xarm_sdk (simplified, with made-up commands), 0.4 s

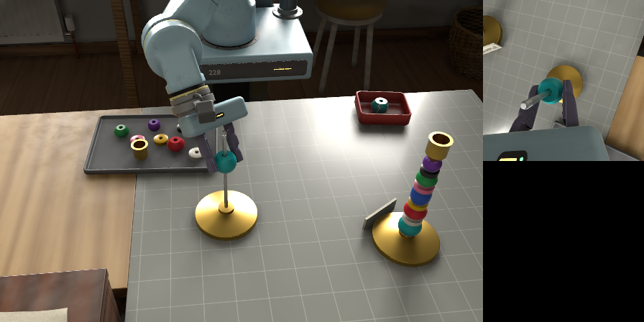R 721 -74 134, 54 28 -79, 46 -89 -1, 35. Camera 1293 -91 656, -74 8 -67, 10 100 0
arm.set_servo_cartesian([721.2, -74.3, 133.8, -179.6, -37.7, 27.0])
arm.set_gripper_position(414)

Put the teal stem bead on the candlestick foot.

arm.set_servo_cartesian([720.3, -74.7, 57.2, -179.6, -37.7, 26.9])
arm.set_gripper_position(0)
